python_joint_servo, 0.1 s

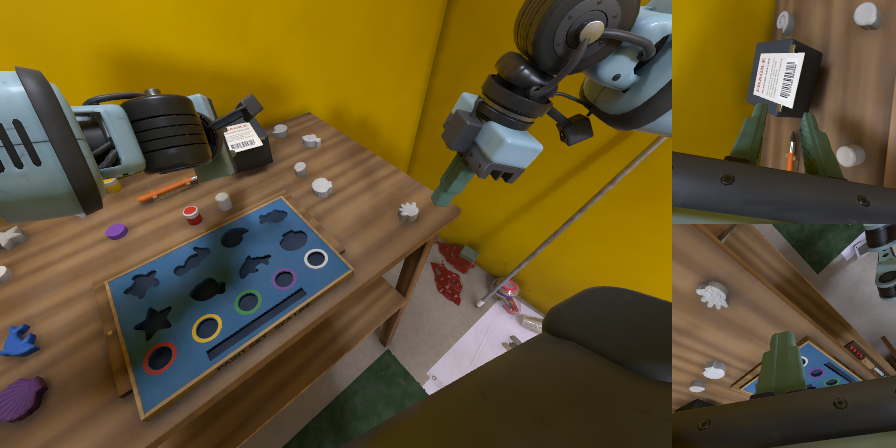R joints 133 73 -80 125 -72 89 -17, 420 -287 142, 8 24 -97, -95 32 0, 0. L joints 138 12 -109 87 47 -52 3, 701 -27 136, 80 -24 -54, -57 -4 -82, 32. Torso joints 306. Base. Head -24 48. Camera 217 -32 405, 61 -27 -74, -41 -91 0
right.servo_j([2.314, 1.271, -1.396, 2.183, -1.265, 1.558, -0.296])
right.gripper.move(0.000)
left.servo_j([2.414, 0.217, -1.894, 1.513, 0.817, -0.902, 0.054])
left.gripper.move(0.032)
torso.move(0.306)
base.move(0.000, 0.000, 0.000)
head.move(-0.418, 0.837)

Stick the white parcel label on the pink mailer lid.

right.servo_j([2.313, 1.270, -1.397, 2.180, -1.266, 1.557, -0.298])
left.servo_j([2.373, 0.192, -1.907, 1.482, 0.700, -0.894, 0.109])
